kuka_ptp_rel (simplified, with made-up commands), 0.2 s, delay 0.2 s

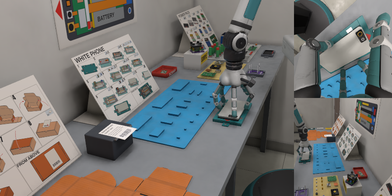R joints -28 26 131 0 23 47, 395 180 40, -1 0 -100, 94 -33 -1, 90, tips 0 -53 147, 109 -36 133, 32 43 147, -31 43 147, -108 -35 134. Torso joints 705. Base. Camera 519 1361 576, 16 -90 -39, -99 -15 -6

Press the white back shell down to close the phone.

GRIP(82.5)
SET_thumb({thumb_x 0.0, thumb_y 5.8, thumb_z 0.0})
SET_middle({middle_x -2.9, middle_y -3.5, middle_z 0.0})
SET_ring({ring_x 3.4, ring_y -4.0, ring_z 0.1})
